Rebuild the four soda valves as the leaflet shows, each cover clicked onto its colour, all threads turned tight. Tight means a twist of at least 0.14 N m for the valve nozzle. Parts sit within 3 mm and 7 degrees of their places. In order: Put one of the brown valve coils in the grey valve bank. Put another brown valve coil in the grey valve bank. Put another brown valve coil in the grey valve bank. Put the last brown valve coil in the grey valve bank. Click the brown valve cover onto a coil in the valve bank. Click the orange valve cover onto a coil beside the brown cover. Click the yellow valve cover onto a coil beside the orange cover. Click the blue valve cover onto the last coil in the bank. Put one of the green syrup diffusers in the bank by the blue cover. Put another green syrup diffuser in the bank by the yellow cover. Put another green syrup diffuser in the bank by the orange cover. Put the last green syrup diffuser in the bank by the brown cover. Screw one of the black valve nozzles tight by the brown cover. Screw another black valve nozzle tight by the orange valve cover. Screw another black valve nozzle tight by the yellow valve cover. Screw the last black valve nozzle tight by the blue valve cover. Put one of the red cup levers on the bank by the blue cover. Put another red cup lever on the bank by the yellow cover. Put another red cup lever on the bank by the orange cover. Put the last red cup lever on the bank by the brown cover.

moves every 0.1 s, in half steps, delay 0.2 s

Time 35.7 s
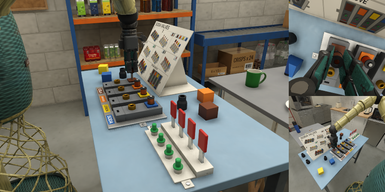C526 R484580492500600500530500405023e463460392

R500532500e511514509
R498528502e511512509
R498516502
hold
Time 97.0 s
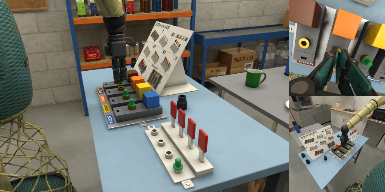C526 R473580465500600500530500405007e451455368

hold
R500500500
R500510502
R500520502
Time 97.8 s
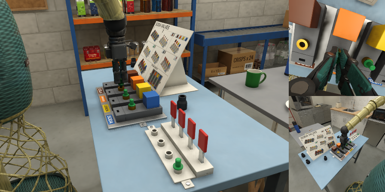C526 R474583465500600500531500405007e453456370

R502514502
hold
hold
R500504500500500500518
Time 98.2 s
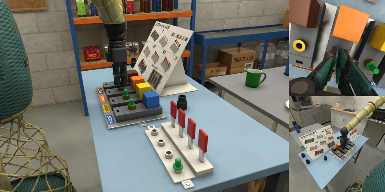C526 R473586465500600500531500405007e454458370

hold
hold
hold
hold
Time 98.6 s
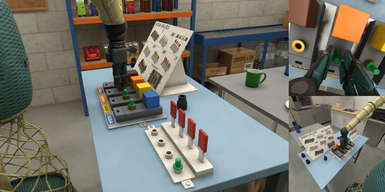C526 R474587465500600500531500405026e455458371

hold
R500476500
R503452492500500500503
R514452457e467498437
R528466421500500500503e462516407
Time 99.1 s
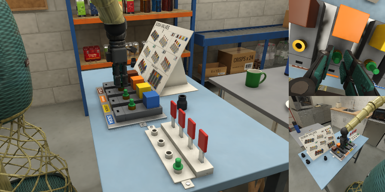C526 R474583465500600500531500405026e452456368

R538480403e460526399
R540488398e458530403
R538492401e456532409
R538494401498502500505e457536415
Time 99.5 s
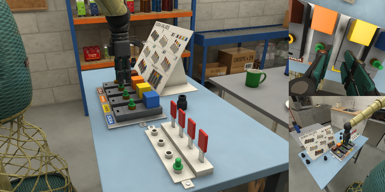C526 R480577448500600501531501405030e443461347

R540496398e455538419
R540498396e454540424
R538500399e456542429
R538500399498500498505e457544435
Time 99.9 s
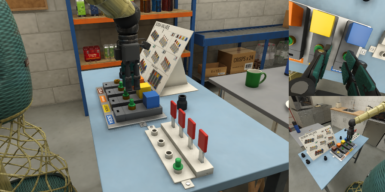C526 R489576426500600501530501405035e433470328

R540502398e457544439
R540504398e459546445
R540504398e462546451
R538506399e464546455
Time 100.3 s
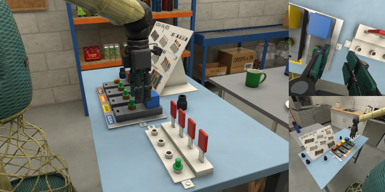C526 R496576406500600501530501405040e426478317

R538506399e469546460
R540508398498500500503e471544466
R540510398e473546468
R538512399e478542474
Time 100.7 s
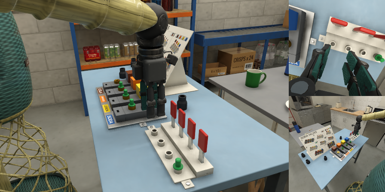C526 R505578381500600501530501405040e417492304

R536516403e482536479
R533520411e487532483
R527524434e495524490
R517524458
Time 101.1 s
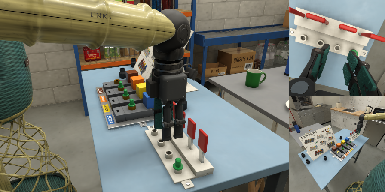C526 R513581362500600501531501405043e413499300

R508514481
R502502496
hold
hold
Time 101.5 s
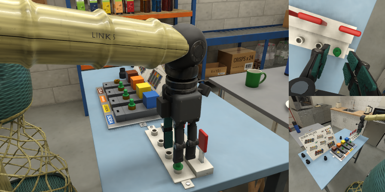C526 R517586352500600501531501405043e412503298

hold
hold
R500498504
hold
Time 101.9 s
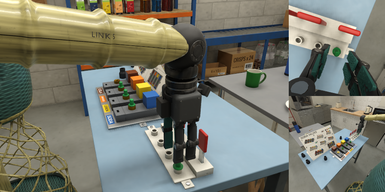C526 R517585352500600500531500405043e412502298

R500498500
hold
hold
R500500502
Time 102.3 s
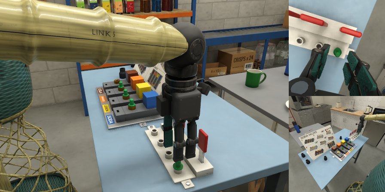C526 R517585353500600500531500405043e412502298

R498508504
R498524504
R498536502
R498538500
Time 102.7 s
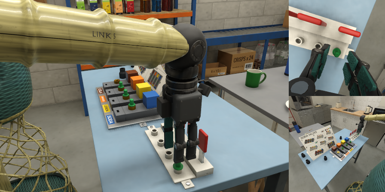C526 R517586352500600500530500405043e413502298

R498528500
R500512500
R500502500
hold
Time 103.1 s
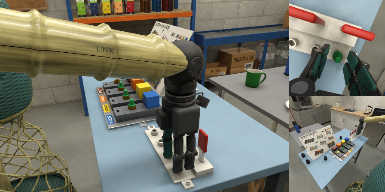C526 R517594352500600500530500405043e414503299

R498498502500500500460
R498498502500500500460e500508498
R500498502500500500462
hold
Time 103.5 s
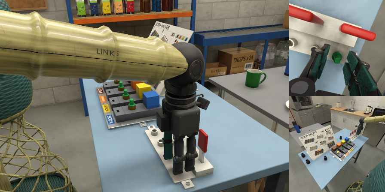C526 R517594352500600500530500405038e414503299

hold
hold
R498498502
hold
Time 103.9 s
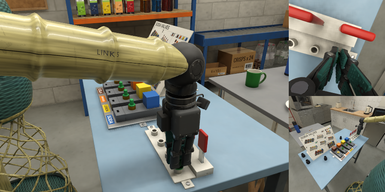C526 R517594352500600501530501405008e414504299

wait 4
R500500500
hold
hold
hold
R498474502
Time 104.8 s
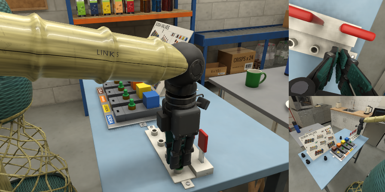C526 R517594352500600501530501405007e414504299

R495448508
R483436540e496478504
R474442572498500500500e505468512
R468454595e511460517
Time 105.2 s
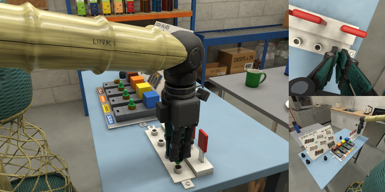C526 R515585355500600501530501405007e412502299

R462464603
R461470606
R461476606e523456530
R463482607e527460532
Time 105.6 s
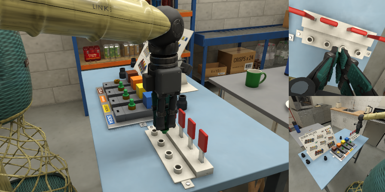C526 R508577376500600499530499405007e416490304

R462486603e529458536
R464488599e532454542
R464490599e536454549
R462490603e537452555
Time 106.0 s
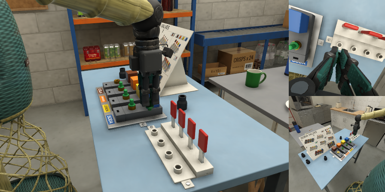C526 R499573399500600499530499405007e423480314

R461490608e539452561
R461492608e541452565
R463494605e542454571
R465496605e542458575
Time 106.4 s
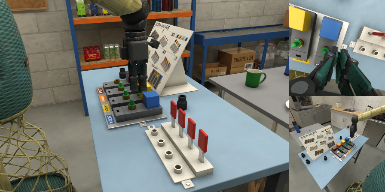C526 R491571421500600499530499405007e431468328

R463498605e541460579
R463500605e539462583
R463500605e539466587
R463504605e540470591
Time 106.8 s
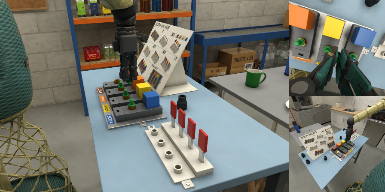C526 R483570444500600499530499405007e440459346

R463506605e538472595
R461510606e534476598
R463512605e534482600
R466520599e532488600
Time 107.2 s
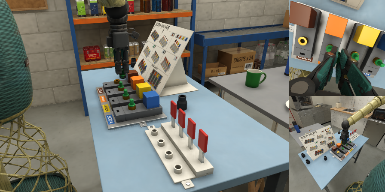C526 R474571466500600499530499405007e448452368

R469528589e530494596
R477534564
R487532537
R497518514
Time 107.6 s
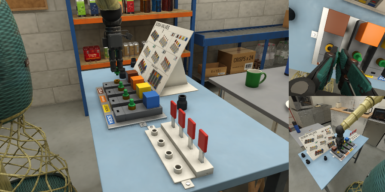C526 R468576483500600499530499405007e453450385

R500506504
hold
hold
R500510502
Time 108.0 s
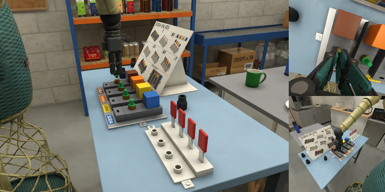C526 R467579486500600500530500405007e455450391

R498518502
R498520502
R500518502
R500518502e512512503
